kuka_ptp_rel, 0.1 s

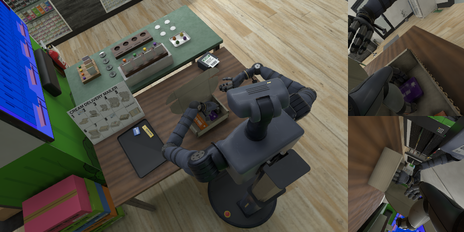R joints 14 48 -19 93 125 -64 -163, 517 -197 964, 73 63 -26, -65 76 1, 62, tips 15 8 124, 21 85 125, 4 85 125, -12 86 121, -27 88 109. L joints 43 19 -68 89 66 -58 -33, 445 -57 821, 0 -1 -100, -3 100 -1, 68, tips 15 -5 124, 21 -87 126, 4 -87 126, -12 -88 122, -27 -88 110. Torso joints 749. Base. Camera -156 301 2111, 50 -9 -86, -49 -85 -19

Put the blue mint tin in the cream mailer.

R: PTP_REL {A1 -0.03, A2 -0.07, A3 -0.03, A4 -0.10, A5 -0.03, A6 -0.01, A7 -0.12}
R: GRIP(62.5)
L: PTP_REL {A1 1.49, A2 0.59, A3 -0.41, A4 1.92, A5 0.50, A6 -0.83, A7 1.97}
L: GRIP(67.6)
SET_torso({t1 1.0})
